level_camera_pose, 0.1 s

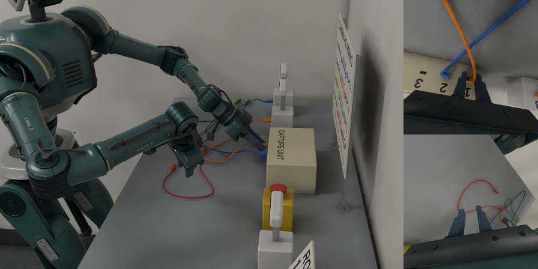R -71 632 1131, -2 87 49, -51 -43 74, 26. L 147 693 1359, 71 69 -13, 18 0 98, 18. Base. Camera 1587, -2 43 90, 100 5 0
R482658533498587549449457574026 L537673590571569487518500598018 B500500500

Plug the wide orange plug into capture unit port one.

L537673590571569487518500598027
